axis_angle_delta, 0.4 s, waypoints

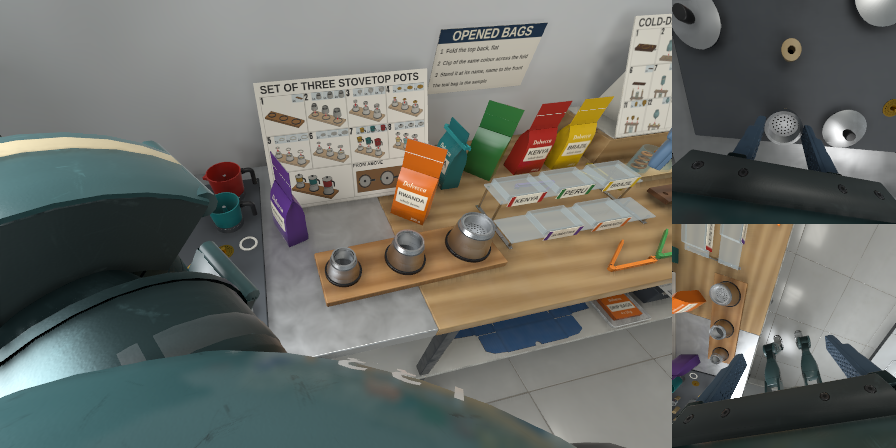R 478 -54 376, 0 0 -100, 0 -100 0, 110. L -35 776 67, 1 1 -100, -65 -76 -2, 50. Base. Head 45 47. Camera 86 56 537, 48 48 -73, 71 -71 0

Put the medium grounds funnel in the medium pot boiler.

left position: 0.0 0.0 1.0; gripper: 4.4
base: 0.0 0.0 0.0
